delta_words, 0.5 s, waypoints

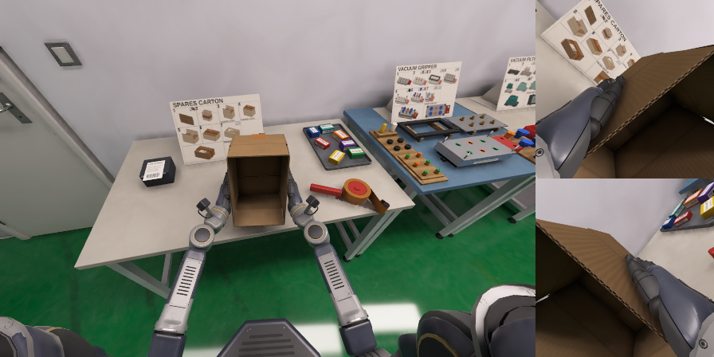R 4 497 443, -90 1 44, 44 4 90, 29, tips 54 104 74, 26 143 97, 5 154 101, -18 145 97, -40 122 85. L -65 498 441, 86 2 51, 51 -4 -86, 30, tips 54 -104 74, 27 -144 97, 5 -154 102, -18 -145 97, -40 -123 85. Base. Head -3 47. Camera 1426, 0 73 68, 100 0 0

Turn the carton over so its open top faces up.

R left 5 up 15 away 5 tipnear 16 tipright 1 close 1t502499501i501500499m500500500r500501500l500500500 L right 4 up 15 away 5 tipnear 15 open 1t503501501i500501501m500501500r500501502l500501502 B499500500
